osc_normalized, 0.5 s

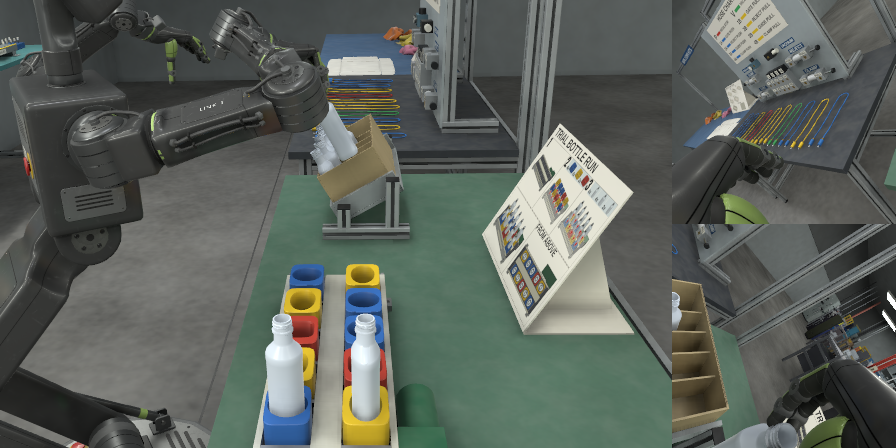R 488 -78 346, 42 -24 -88, 89 30 34, 15, tips 15 32 124, 24 61 125, 6 61 125, -10 43 56, -22 41 51. L 374 414 336, 30 10 -95, -89 -32 -31, 96, tips 15 12 123, 21 -106 124, 4 -106 125, -13 -107 122, -28 -104 102. Base. Camera -144 -1337 654, 43 81 -39, 88 -48 -2

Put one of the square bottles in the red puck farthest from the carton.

[-0.279, -0.709, 0.041, 0.070, 0.115, 0.008, 1.00, 0.000, 0.000, 0.000, 0.000, 0.000, 0.000, 0.000, 0.000, 0.000, 0.000, 0.000, 0.000, 0.000, 0.000, 0.000, -0.002, -0.001, 0.001, 0.000, 0.000, 0.000, -1.00, 0.000, 0.000, 0.000, 0.000, 0.000, 0.000, 0.000, 0.000, 0.000, 0.000, 0.000, 0.000, 0.000, 0.000, 0.000, 0.000, 0.000, 0.000]
